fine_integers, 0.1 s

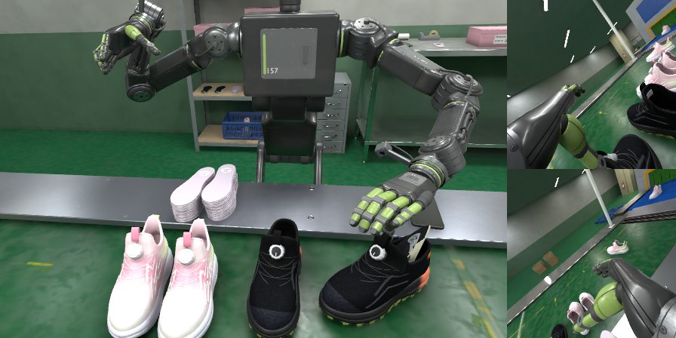R 396 -345 394, 72 56 -41, 60 -80 -5, 96, tips 15 -12 123, 21 106 124, 4 106 125, -13 107 122, -28 104 102. L 673 166 139, 47 -41 -78, -62 48 -62, 96, tips 14 37 106, 21 -130 107, 4 -130 108, -13 -131 104, -31 -125 83. Camera 1147 40 513, -88 -13 -46, -13 99 -3
39569,-34489,39437,-22471,-7083,-14365,9600,1494,-1202,12307,2111,10563,12425,394,10632,12533,-1255,10667,12163,-2815,10435,10223,67314,16595,13882,-11917,24748,-8846,9600,1439,3701,10584,2132,-12974,10725,393,-13042,10827,-1268,-13107,10446,-3101,-12535,8297

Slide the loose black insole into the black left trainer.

39567,-34491,39419,-22471,-7091,-14374,9600,1492,-1200,12307,2112,10562,12425,393,10631,12533,-1256,10666,12164,-2816,10434,10224,67045,16709,16764,-11934,24752,-8851,9600,1550,3630,10663,2117,-12958,10742,395,-13055,10822,-1273,-13119,10439,-3094,-12548,8307
